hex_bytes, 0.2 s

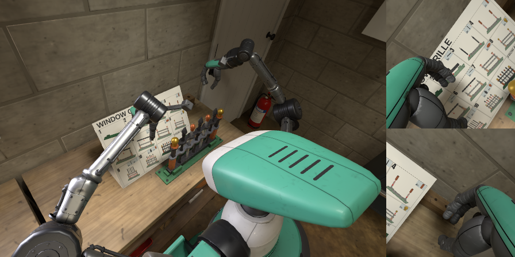R 142 489 755, -1 100 -1, -72 0 69, 25, tips 15 27 125, 23 67 125, 6 67 125, -10 40 66, -22 39 60. L -72 517 484, 0 100 3, 32 3 -95, 60, tips 15 -9 124, 24 -84 126, 6 -85 126, -10 -40 66, -22 -39 59. Base. Camera 815, 11 71 69, 99 -15 0

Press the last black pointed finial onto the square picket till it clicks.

800800800800800800BD98008008008008008008008008008008008008008008005C888D8238137F26F15FF800800800800800800800800800800800800800800800800800800
